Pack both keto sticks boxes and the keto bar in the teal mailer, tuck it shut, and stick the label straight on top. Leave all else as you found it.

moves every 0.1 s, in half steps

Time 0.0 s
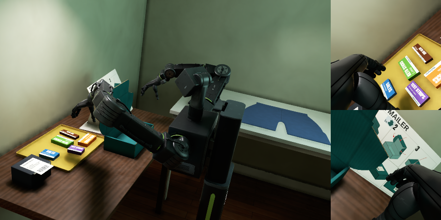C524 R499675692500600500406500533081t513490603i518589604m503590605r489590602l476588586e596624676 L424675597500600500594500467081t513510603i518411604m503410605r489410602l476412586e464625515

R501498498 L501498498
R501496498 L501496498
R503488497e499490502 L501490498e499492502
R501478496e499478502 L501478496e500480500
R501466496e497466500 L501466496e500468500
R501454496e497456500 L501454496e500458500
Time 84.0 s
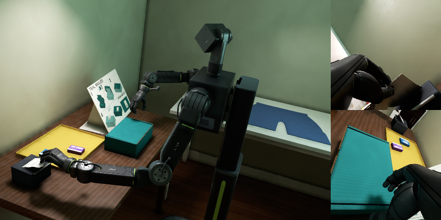C524 R487691670513599498426509433050t513508605i518571605m504571605r489571602l477572592e565646718 L399694534423556530552583479000t513464604i517455605m503455605r490459601l476458591e518685514

L556408573500500503500
L578446603502500504500
L590474616
L597494620503500503500
L599502621502500504500
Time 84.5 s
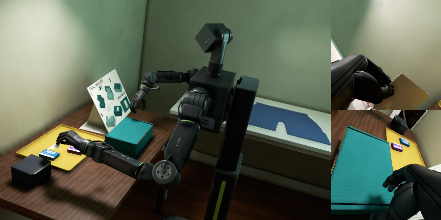C524 R487691670513599498426509433050t513508605i518571605m504571605r489571602l477572592e565646718 L410682549422555530551584479000t513464604i517455605m503455605r490458602l476458591e522673495

L599504618e512510505
L599502618502500504500e513524519
L598498615
L598492615502502504500
L600488614500502506500
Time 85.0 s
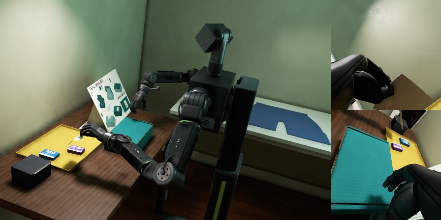C524 R487691670513599498426509433050t513508605i518571605m504571605r489571602l477572592e565646718 L431683574420553529549585480000t513464604i517455605m503455605r490458602l476458591e525678498

L600486614500502506500e519550557
L601488612499502507500e523552565
L601492612499502507500e529554573
L601496612501502508500e538556584
L601498612501500508500e544554592
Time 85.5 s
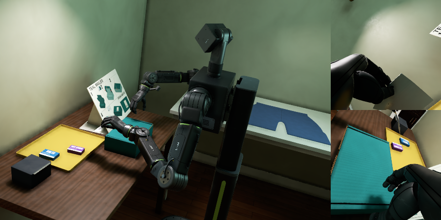C524 R487691670513599498426509433050t513508605i518571605m504571605r489571602l477572592e565646718 L451681597418549530545587480000t513464604i517455605m503455605r490458602l476458591e531688512

L601502612502500510500e549548596
L601504612501500511500t501493497i500507497e549542599
L601506612501500511500e549534599
L601508612501498511500e548528597
L602512611501498511500e543520596
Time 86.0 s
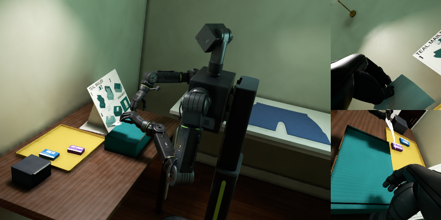C524 R487691671513599498426509433050t513508605i518571605m504571605r489571602l477572592e565646718 L470682619414543528539590481000t513465604i518456605m503455605r490458602l476458591e541697531

L601516610502498510500
L587532592502500510500
L568548571
L544558541
L527556518
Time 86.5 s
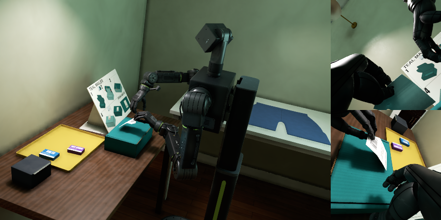C524 R487691671513599498426509433050t513508605i518571605m504571605r489571602l477572592e565646718 L485687636412538528534592482000t513465604i518456605m503455605r490458602l476458591e546698545

L519552503502500501500
L518546495
L518542492
L515538492m501504498
L511528494
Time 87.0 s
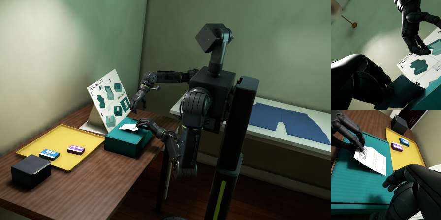C524 R487691671513599498426509433050t513508605i518571605m504571605r489571602l477572592e565646718 L489698636411537528533593482000t513465604i518456605m503455605r490458602l476458591e546698544

hold
hold
hold
hold
hold
L501498498
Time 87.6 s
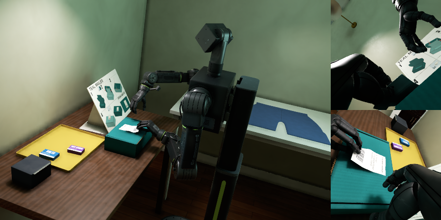C524 R487691671513599498426509433050t513508605i518571605m504571605r489571602l477572592e565646718 L490700636411537528533593482000t513465604i518456605m504456605r490458602l476458591e547698544

R493502475
R474506435 L501498498500496500500
R459512395 L501498498500494500500
R448516372 L501498498500492500500
R452522378e412532449
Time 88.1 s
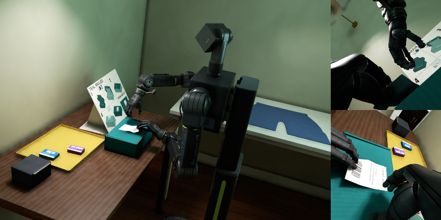C524 R482693658514599498426509433050t513508605i518571605m504571605r489571602l477572592e555650713 L490700636411537526534593483000t513465604i518456605m504456605r490458602l476458591e547698545

R465536406 L501498498500496500500
R479544442
R489546470
R496544486
R500538494500500500500 L501500498
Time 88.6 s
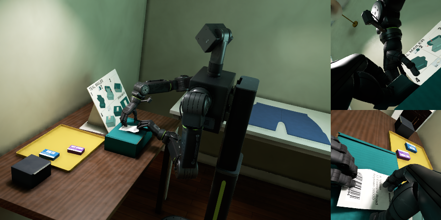C524 R477702646514599498426509433050t513508605i518571605m504571605r489571602l477572592e547655707 L490700636410537524534593483000t513465604i518456605m504456605r490458602l476458591e548698546

R500528497
hold
hold
Rm499501501
Rm499501502
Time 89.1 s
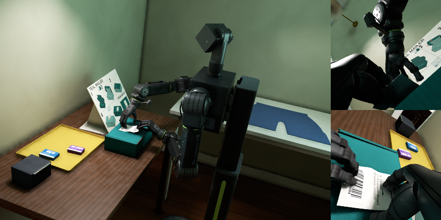C524 R476704646513599498426508433049t513508605i518571605m504569604r489571602l477572592e547656706 L490700636410537524534593484000t513465604i518456605m504456604r490458602l476458591e548698546

R503506500m499502502
hold
Rm499503502
R503506500 Lt501496499i499504499m500502499
Lt500499500i500501500m500501500
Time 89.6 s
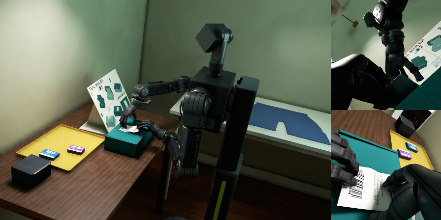C524 R476704646513599498426508433049t513508605i518571605m503569605r489571602l477572592e547657706 L490700636410537524534593484000t513465604i518456605m504456605r490458602l476458591e548698546

Rm499504502 Lt500501500i500499500m500499500r500499500l500499500
Lt500501500i500498500m500498500r500498500l500498500
Lt500502500i500497500m500497500r500497500l500497500
Rm499505502 Lt500503500i500497500m500497500r500496500l500497500
Lt500507500i500494500m500494500r500492500l500493500
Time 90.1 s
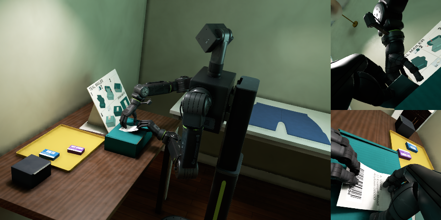C524 R476704646513599498426508433049t513508605i518571605m503569605r489571602l477572592e547657706 L490700636410537524534593483003t513468604i518452605m504453605r490455601l477454591e548698546

Lt500508500r500492501l501493500
Rm499506502 Lt500508500l500493500
Lt499506500i500498500l500495500
hold
Rm500507503
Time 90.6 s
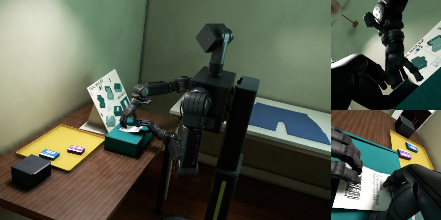C524 R477704646513599498426508433049t513508605i518571605m503569605r489571602l477572592e547657706 L490700636410537524534593483018t513478604i518448605m504448605r490448602l477445591e548698547

L503498497t499500500
Lt499499500
Rm499508502 L505500497t499498500
L505500497t499497500
L508500497
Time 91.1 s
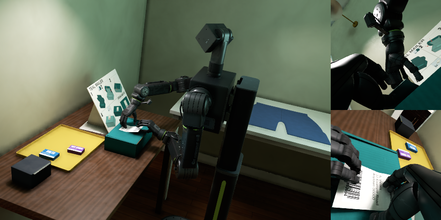C524 R476703646513599498426508433049t513508605i518571605m504569606r489571602l477572592e547656706 L490700636410537524534593484016t513477604i518447605m504448605r490448602l477445591e548698546

L508498497t499497500
Rm499509501 L508498497
L510498495t499497500
Rm499510501 L510498495m499499501
L510498495
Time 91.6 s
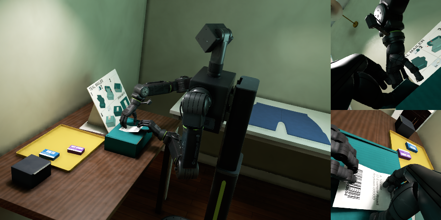C524 R476703646513599498426508433049t513508605i518571605m504570605r489571602l477572592e547656706 L491700636410537524534593484015t512475605i518447605m503448605r490448602l477445591e548698546

L510498495
Rm498510502 L510498495
L510498495t499498499
L510498495
Rm498511502 L510498495
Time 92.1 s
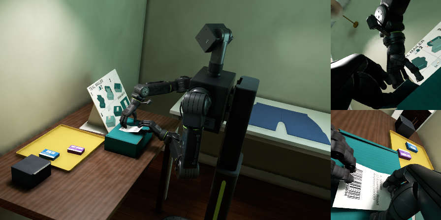C524 R477703646513599498426508433050t513508605i518571605m503570605r489571602l477572592e547656706 L492700636410537524534593483015t512475605i518447605m503447606r490448602l477445591e549698546

Lt500497499
hold
hold
Rm499511502 Lt500501500
hold
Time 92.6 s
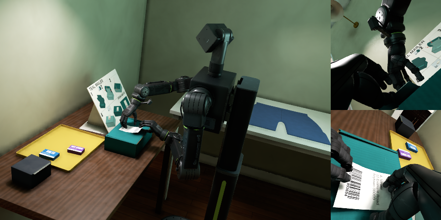C524 R477703646513599498426508433050t513508605i518571605m503570605r489571602l477572592e547656706 L494700635410537524534593483013t512473604i518447605m503447606r490448602l477445591e549698545

hold
hold
hold
Rm499511501 L497500497
hold
hold
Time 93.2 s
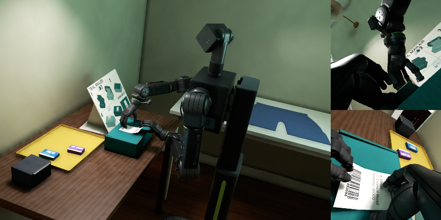C524 R477703646513599498426508433050t513508605i518571605m503570605r489571602l477572592e547656706 L493700635410537524534593483014t512474604i518447605m503447606r490448602l477445591e549698545

hold
Rm500511502
hold
hold
R525508490 L533496486
R550508483 L565492474t500503500i500497500m500497499r500496500l500497500
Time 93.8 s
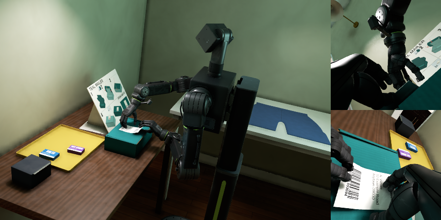C524 R477703646513599498426508433050t513508605i518571605m504571605r489571602l477572592e548656706 L493700635410537524534593483014t512474604i518447605m503447606r490448602l477445591e550698545

R573510474m500511502 L586480456t500509500i500491500m500492499r500491500l500492500
R584512470m501507502 L588466439t500514500i500486500m500487500r500488500l500487500
R587512470m502502501 L567456415t500517500i500484500m500484500r500484500l500484500e554480417
R584512470m502498502 L543452402t500518500i500483500m501483500r500486500l500484499e555472404
R571514461m503490502 L523464419t500518500i500484500m501482500r500484500l500486497
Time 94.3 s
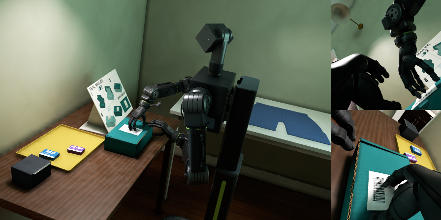C524 R491703641511599497426506433058t513508605i518571605m501587605r489571602l477572592e556657710 L508694623411538524535592483052t512493605i518428605m503429605r490429603l477425591e560696532

R549512456m503487501 Lt500518499i500483499m500482500r500484500l500488495
R513510461m503486501 L504490477r500485499l500491495
R481510473m503488501 Li500494499r500491499
R453508490m503491501 Lm500498500
R437506506m502496501
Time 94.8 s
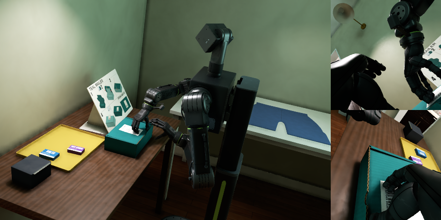C524 R493704635513599497426508433048t513508605i518571605m505566605r489571602l477572592e554660707 L509691617410537524534592483081t512510603i518411604m503411605r490410602l477415587e562694526

R425504519
R419502525m500504501
R417502528m500505501
R421502529m500507501r500502500
R439504537m500508502
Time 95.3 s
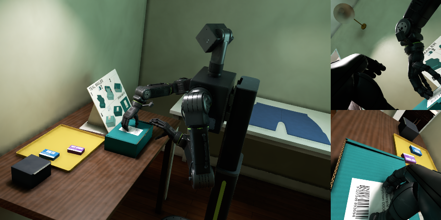C524 R479704639514599498427509433047t513508605i518571605m505564605r490569602l477572592e545659704 L510691617410537524534593484081t512510603i518411604m503410605r490410602l477415587e562694526

R462504549m500509502
R489504562m498510502
R510506570m497509501
R533508553m496507501
R554508529m497502501r500499500e547488531 Ll499498499
